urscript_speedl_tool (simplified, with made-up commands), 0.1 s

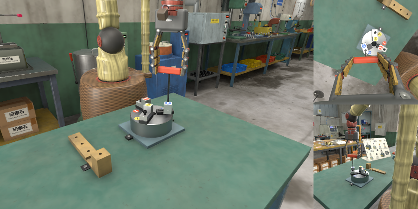R 45 165 654, 0 100 0, -94 0 33, 79. Camera 388, 1 41 91, 100 -2 0

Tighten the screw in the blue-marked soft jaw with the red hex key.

speedl(in_tool([-0.002, 0.002, 0.021, 0.03, 0.01, -0.60]), a=5)
rq_move(122)
